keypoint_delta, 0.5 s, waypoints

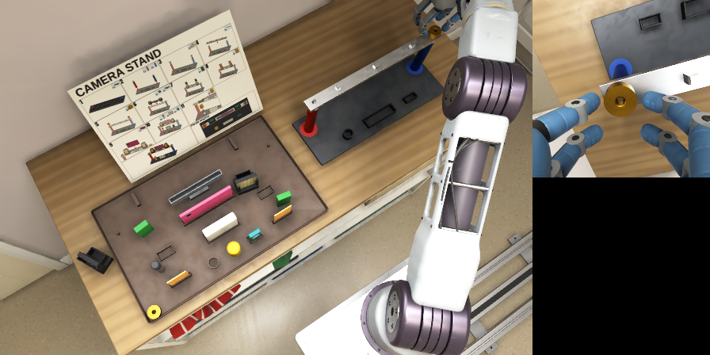R 438 916 759, 0 100 0, -95 0 -30, 40, tips 18 -28 147, 18 28 146, -18 27 146, -18 -27 147. Camera 1097, 0 94 34, 100 0 0

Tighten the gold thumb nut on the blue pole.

R491502490468500540528500460t500500500i500500500m500499500r500501500
